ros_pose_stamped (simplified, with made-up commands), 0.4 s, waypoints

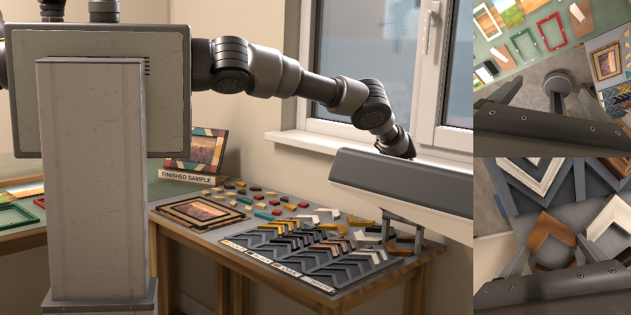R 297 -778 12, 0 -1 -100, 79 62 0, 93. L 588 235 498, 0 0 -100, 0 -100 0, 110. Base. Camera -1146 -184 619, 97 -8 -23, -8 -100 2
right_pose: {position: {x: 0.2974, y: -0.7777, z: 0.0119}, orientation: {x: 0.437, y: 0.900, z: -0.002, w: 0.003}}
right_gripper: {position: 0.0925}
left_pose: {position: {x: 0.5875, y: 0.2352, z: 0.4978}, orientation: {x: 1.000, y: 0.000, z: 0.000, w: 0.000}}
left_gripper: {position: 0.1100}
base: {forward: 0.0000, left: 0.0000, turn_left: 0.000}

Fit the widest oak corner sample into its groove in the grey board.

right_pose: {position: {x: 0.2977, y: -0.7770, z: 0.0120}, orientation: {x: 0.437, y: 0.900, z: -0.001, w: 0.003}}
right_gripper: {position: 0.0771}
left_pose: {position: {x: 0.5877, y: 0.2354, z: 0.4980}, orientation: {x: 1.000, y: 0.000, z: 0.000, w: 0.000}}
base: {forward: -0.0003, left: 0.0000, turn_left: -0.001}
